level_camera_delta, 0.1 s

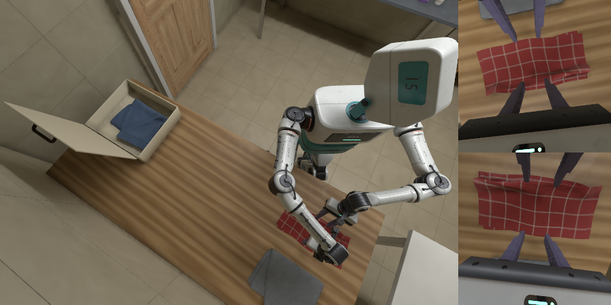R 366 1063 -94, 1 100 0, 81 -1 -58, 52. L 443 1061 20, -17 95 -25, -81 1 58, 52. Base. Camera 1119, -1 94 33, 100 1 0

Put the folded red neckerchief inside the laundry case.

R501520499499495501500 L499521501500496501500 B500500500
